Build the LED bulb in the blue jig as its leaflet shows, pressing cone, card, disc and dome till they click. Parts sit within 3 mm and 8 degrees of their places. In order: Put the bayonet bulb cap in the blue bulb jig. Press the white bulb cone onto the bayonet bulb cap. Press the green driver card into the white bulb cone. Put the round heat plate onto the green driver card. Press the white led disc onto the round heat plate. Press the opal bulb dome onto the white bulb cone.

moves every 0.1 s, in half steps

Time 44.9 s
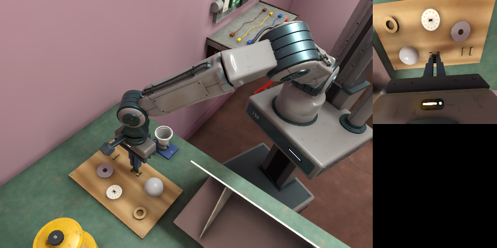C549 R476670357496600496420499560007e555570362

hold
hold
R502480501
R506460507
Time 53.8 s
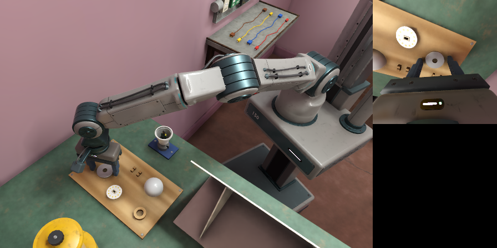C549 R452679356500600500402500520064e535594369

hold
hold
hold
hold
R509484505500496500500
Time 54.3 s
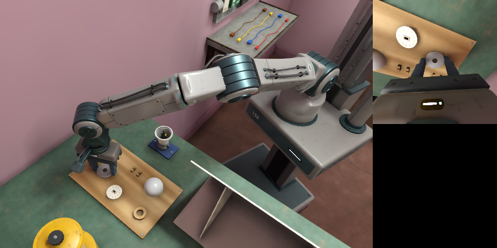C549 R452679356500600500402500520049e535594369

R520466514500490500500
R545450528500482500500
R565446542500476500500
R582444550500472500500
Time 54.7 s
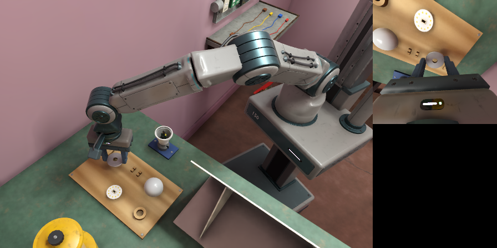C549 R462669362499600500400499506049e542580370

R586446554501472498500e565398516
R588448555501472498500e565408520
R586450554501472498500e564414528
R586452556501472498500e565418537
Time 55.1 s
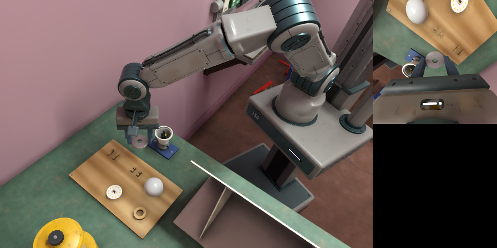C549 R478660372499600500401499489049e555560374

R584458555501472498500e562426540
R574476547501476498500
R561494538501480498500
R538514523501486498500
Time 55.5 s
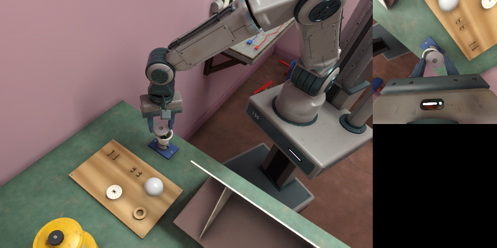C549 R494655382500600500404500471049e566548381

R518520513500490500500
R505516504
R501506503500498500500
hold
R500500500
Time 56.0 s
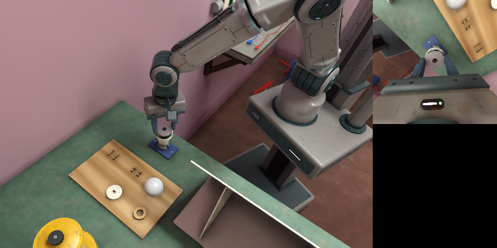C549 R495658383500600500405500468049e566547383

hold
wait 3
R498504499
R498510499
R500512500
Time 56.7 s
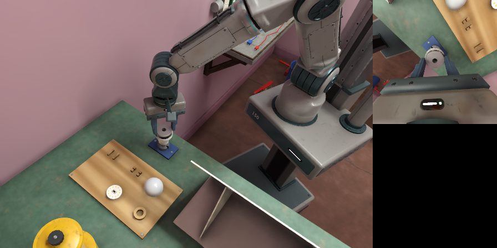C549 R495659383500600500405500468049e565547382

R500510500
R500508500
R500508500
R500508500
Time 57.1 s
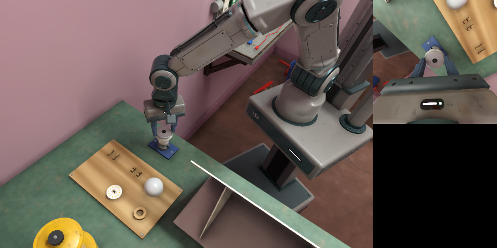C549 R495661382500600500405500468049e564548382

R500508500
hold
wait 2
R500502500500500500511
hold
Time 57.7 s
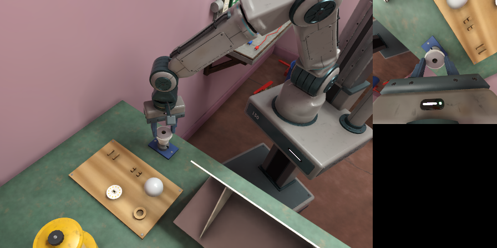C549 R495662383500600500405500468049e564549382

hold
hold
hold
hold
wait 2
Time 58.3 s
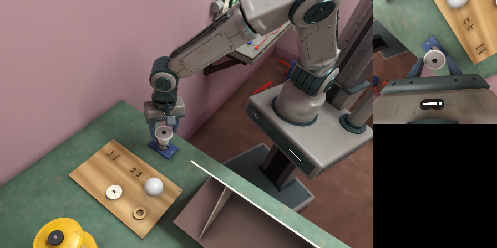C549 R495662383500600500405500468060e564549382

R500482500500498500500
R498464495500494500492
R487460482500490500500
R475472465500484500484e499508487
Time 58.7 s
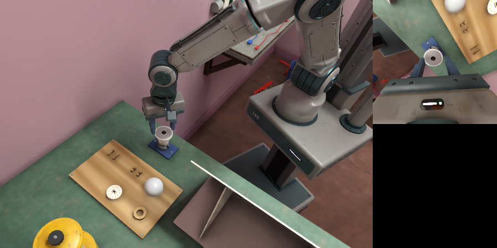C549 R494656380500600500407500463042e565547383

R459496444500478500500
R448514429500472500490
R442530421500470500500
R441536418500470500489
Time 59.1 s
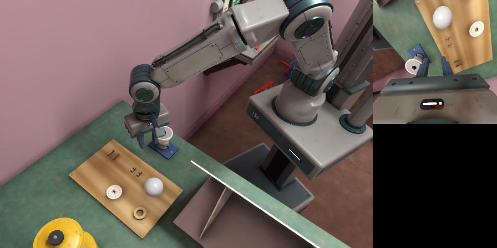C549 R485658368500600500414500448032e559554377

R441538418500470500500
R443538419500470500500e451572465
R442540421498470499500e454576468
R444538421497470501500
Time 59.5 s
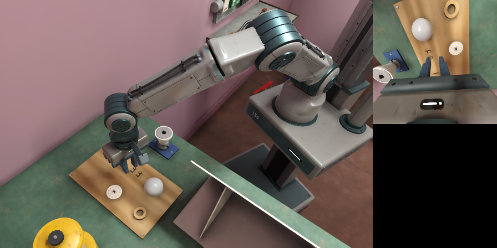C549 R471667350501600500429501430021e549569370

R451532432497474501500
R459526444499478502500
R470520461499484502500
R480514473500490500500
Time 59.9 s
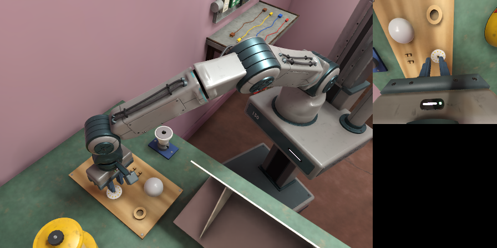C549 R464671340500600501439501421021e542582367

R490506488
R498502495500498500500
hold
hold
hold
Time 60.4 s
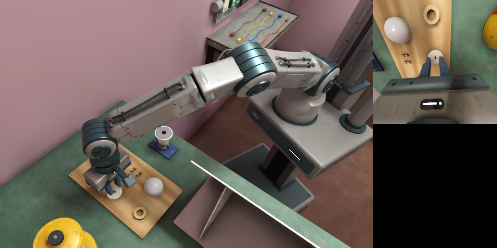C549 R463672339500600501441501420021e541585367

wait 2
R497510501
R496522500
R496526500
R498520499
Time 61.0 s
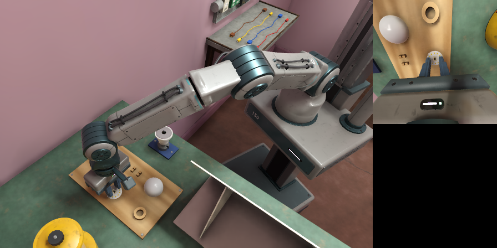C549 R462675339500600501441501420021e540587367

R500510500
hold
hold
R500500500500500500479
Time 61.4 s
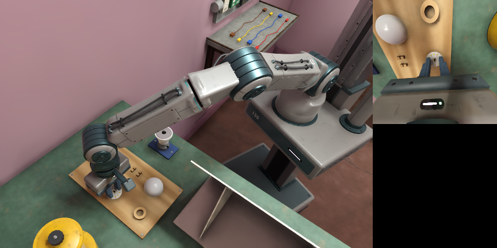C549 R462677338500600501441501420021e539588367

hold
hold
hold
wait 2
R507484509
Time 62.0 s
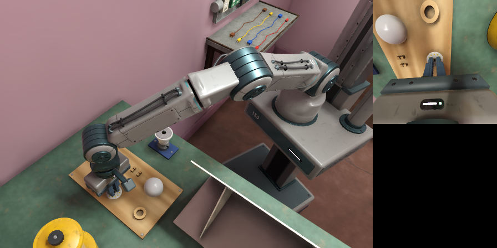C549 R462677338500600501441501420008e539588367

R515468523
R532454546
R547454567e543410521
R560454580e551402528
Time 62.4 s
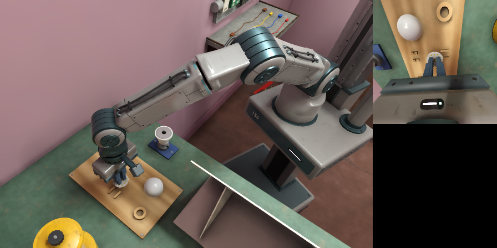C549 R467671345500600500441500420008e545575370

R564456584500502500500e551408534
R563458588e550416542
R563458588e550422544
R563458588e549428546
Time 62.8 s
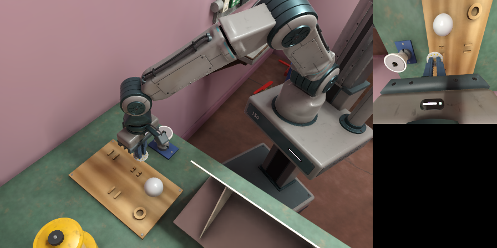C549 R481661364499600500440500420008e555557377

R562462585e549436546
R558474579e541448543
R549486568e533462536
R532502546
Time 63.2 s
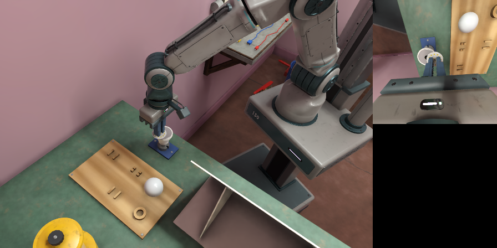C549 R492656378500600500440500420008e564546386

R518514526
R507514509
hold
hold
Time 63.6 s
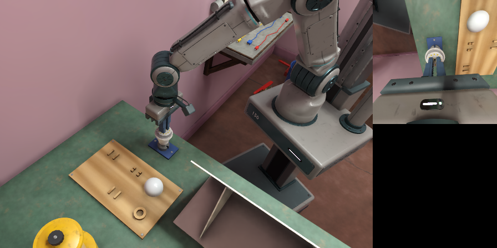C549 R495658383500600500440500420008e564546387

R498500499
hold
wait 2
R500502500
R497508501
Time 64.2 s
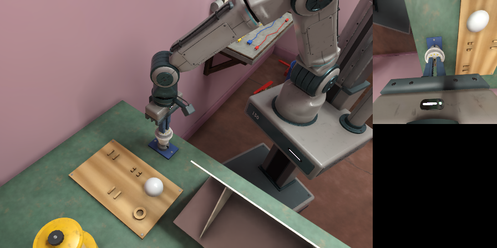C549 R495658383500600500440500420008e564546387

R497512501
R497512501
R500510500
R502510501
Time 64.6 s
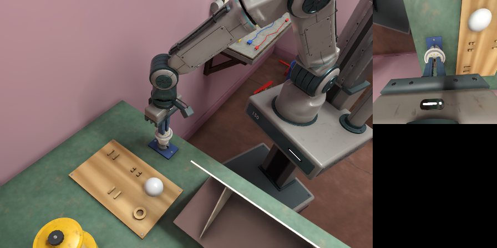C549 R495660383500600500440500420008e563547387

R501510498
R501514498
R500518500
R502522501
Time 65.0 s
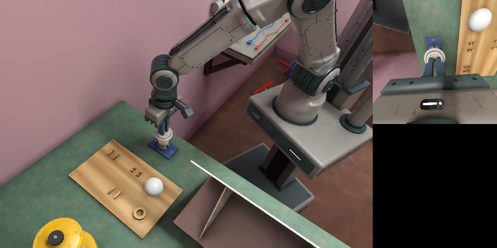C549 R495661383499600500440500420008e562547387

R502524501
hold
hold
R501514498
R501506498
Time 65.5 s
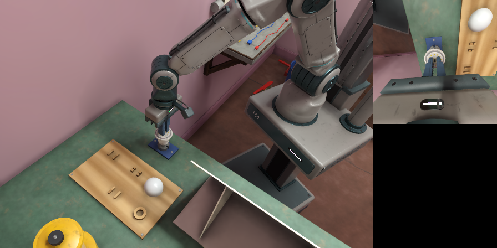C549 R495661383499600500440500420008e562547387

R500504500
R502500501500500500510
hold
hold
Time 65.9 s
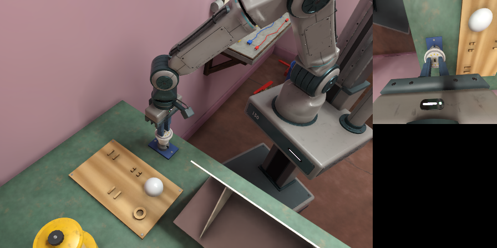C549 R495661383500600500440500420018e563547387

hold
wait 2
R498486493500500500504
R497472484500500500520
R494474459
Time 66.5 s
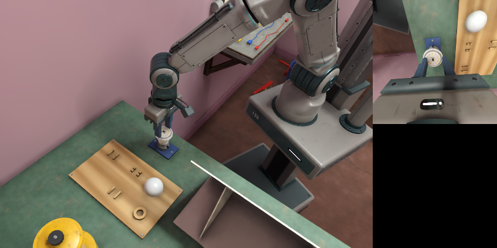C549 R495658381500600500440500420038e564546387

R493490433500500500521
R490508408e495526451
R490518396500500500515
R491526394
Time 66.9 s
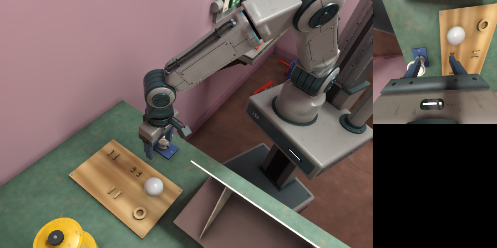C549 R493659362500600500440500420074e564550379

R489532398
R490536413
R492538431
R495534457
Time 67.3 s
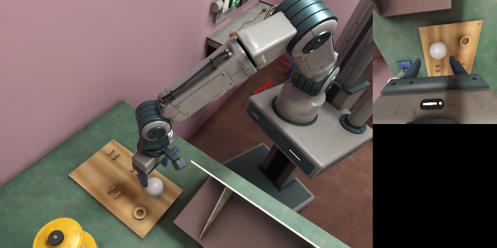C549 R491666346500600500440500420074e560558370

R498528478
R500516494
hold
hold
hold
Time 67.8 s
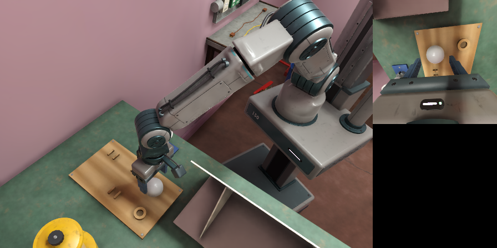C549 R491669344500600500440500420074e559561368

hold
R498516499
R498532499e490520488
R498542499e489524485
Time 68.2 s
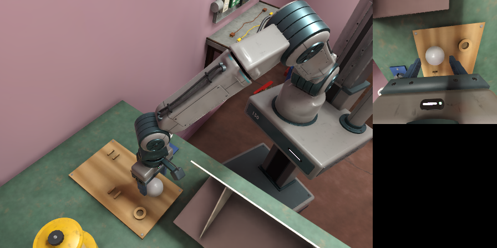C549 R490673344500600500440500420074e558563367

R500538500
R499532502
R499526502
R500514500
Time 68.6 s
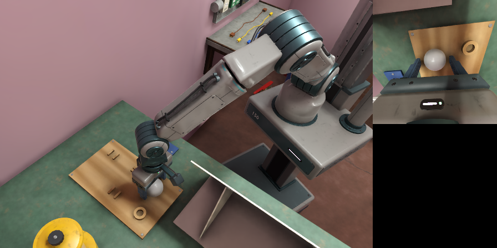C549 R490679344500600500440500420074e556566365

hold
R500500500
R500500500500500500466
hold
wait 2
